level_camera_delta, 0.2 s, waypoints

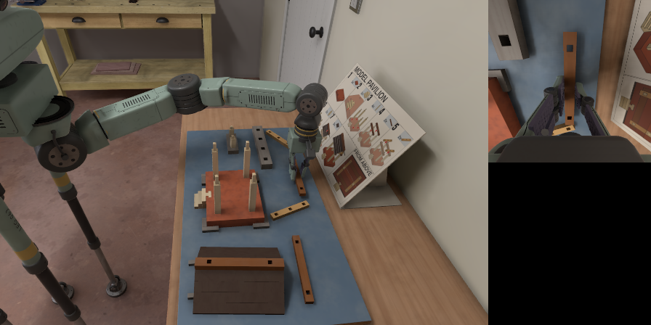R 185 621 695, 0 100 0, 100 0 6, 17. Base. Camera 670, 2 65 76, 100 -3 0

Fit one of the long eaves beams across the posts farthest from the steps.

R484462490500499500483 B500500500
